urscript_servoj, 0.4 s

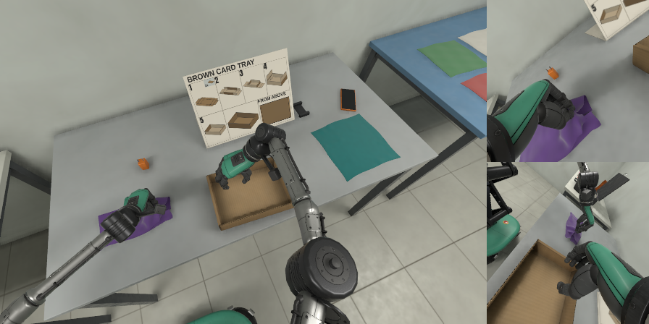R joints 68 51 -61 50 112 -87 -92, 535 -376 942, 0 4 -100, 9 100 4, 44, tips 15 17 124, 21 76 125, 4 76 125, -13 76 122, -27 79 109. L joints 65 3 -82 62 27 -58 70, 595 -92 859, 6 -10 -99, -100 6 -7, 0, tips 14 -39 123, 21 -49 125, 3 -48 125, -13 -47 122, -28 -49 109. Torso joints 315. Base. Camera 220 -313 1601, 49 -15 -86, -35 -94 -4
servoj([1.1849, 0.8977, -1.0670, 0.8753, 1.9518, -1.5158, -1.6029]) # right
rq_move(139) # right
set_thumb([0.015, 0.017, 0.124]) # right
set_index([0.021, 0.076, 0.125]) # right
set_middle([0.004, 0.076, 0.125]) # right
set_ring([-0.013, 0.076, 0.122]) # right
set_little([-0.027, 0.079, 0.109]) # right
servoj([1.1428, 0.0596, -1.4354, 1.0799, 0.4678, -1.0083, 1.2202]) # left
rq_move(255) # left
set_thumb([0.014, -0.039, 0.123]) # left
set_index([0.021, -0.049, 0.125]) # left
set_middle([0.003, -0.048, 0.125]) # left
set_ring([-0.013, -0.047, 0.122]) # left
set_little([-0.028, -0.049, 0.109]) # left
set_torso([0.315])
set_base([0.000, 0.000, 0.0000])

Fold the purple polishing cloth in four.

rq_move(140) # right
servoj([1.1461, -0.0191, -1.4532, 0.9704, 0.4520, -1.0052, 1.2024]) # left
set_thumb([0.021, -0.077, 0.100]) # left
set_index([0.018, -0.024, 0.111]) # left
set_middle([0.006, -0.035, 0.118]) # left
set_ring([-0.012, -0.048, 0.122]) # left
set_base([0.000, 0.000, -0.0001])
